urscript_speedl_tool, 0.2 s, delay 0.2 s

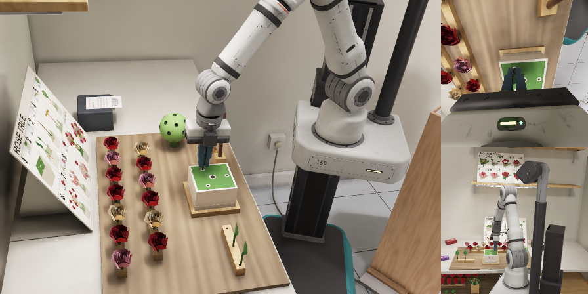R 15 752 1007, -4 100 -4, 97 5 23, 5. Base. Camera 870, 5 57 82, 100 -8 0

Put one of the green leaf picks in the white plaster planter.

speedl(in_tool([0.000, 0.000, 0.000, 0.00, 0.00, 0.00]), a=5)
rq_move(218)
set_base([0.000, 0.000, 0.00])
